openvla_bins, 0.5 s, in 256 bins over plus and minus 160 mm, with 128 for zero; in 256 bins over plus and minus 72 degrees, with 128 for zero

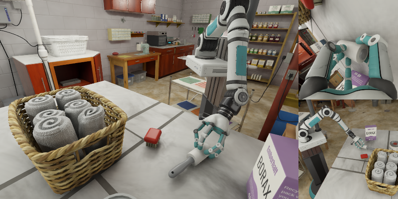R 207 190 588, -60 79 -12, 74 49 -46, 46, tips 0 -20 147, 42 -14 146, 28 40 146, -14 19 146, -18 -6 145. Camera 467, 2 -90 -43

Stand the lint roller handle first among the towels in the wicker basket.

128 107 118 128 128 128 37 128 130 126 124 130 127 126 125 127 130 126 126 129 128 127
